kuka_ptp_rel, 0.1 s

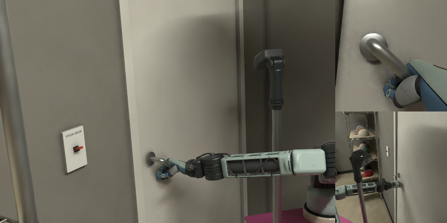R joints 20 -64 91 110 -19 0 123, 209 640 921, 14 78 -60, 82 25 52, 0, tips 12 39 101, 17 43 105, 4 41 104, -10 39 102, -24 40 92. Camera -1296 854 1529, 96 -17 -23, -18 -98 -6

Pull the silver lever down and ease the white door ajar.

PTP_REL {A1 -0.83, A2 -0.07, A3 -0.25, A4 0.53, A5 0.15, A6 0.23, A7 -0.03}
SET_thumb({thumb_x -1.2, thumb_y -3.1, thumb_z 3.8})
SET_index({index_x -0.4, index_y 1.5, index_z 1.7})
SET_middle({middle_x 0.1, middle_y 1.2, middle_z 1.3})
